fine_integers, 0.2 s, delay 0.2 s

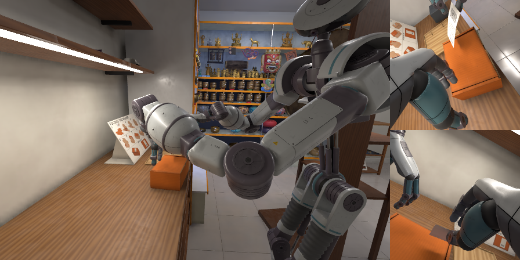R 615 -191 1061, 47 13 -87, 88 -3 47, 20, tips 21 37 154, 29 78 154, 6 78 155. L 710 16 1004, 0 17 -98, -5 98 17, 69, tips 21 -13 153, 30 -103 155, 6 -103 154. Base. Camera 528 796 1316, 1 -98 -22, -100 -2 3
61543,-19107,106124,19936,19985,6441,2043,2121,3743,15373,2947,7828,15417,601,7822,15455,71048,1612,100396,-741,31276,2728,6902,2096,-1336,15335,2995,-10286,15464,597,-10269,15441,0,0,0

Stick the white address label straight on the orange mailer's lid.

63912,-15324,103687,19486,17464,7722,2051,2221,3743,15273,2946,7843,15422,602,7836,15462,71033,1625,100399,-742,31277,2718,6934,2139,-1331,15357,2992,-10328,15464,602,-10278,15436,-8,11,0
